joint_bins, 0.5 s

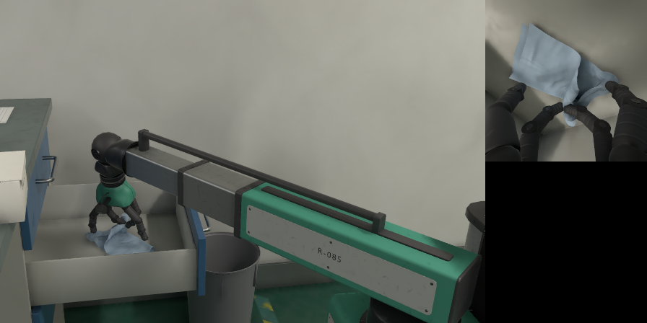R joints 50 137 155 -11 -84 -27, 532 -636 462, -8 -20 -98, 93 -37 0, 123, tips 19 -70 147, 18 69 147, -18 4 141, -18 -10 146. Torso joints 372. Camera 459 675 1180, -17 -91 -38, -99 16 4

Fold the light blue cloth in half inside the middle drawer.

134 130 130 143 112 131 248 128 128 128 128 128 128 128 128 128 128 128 128 128
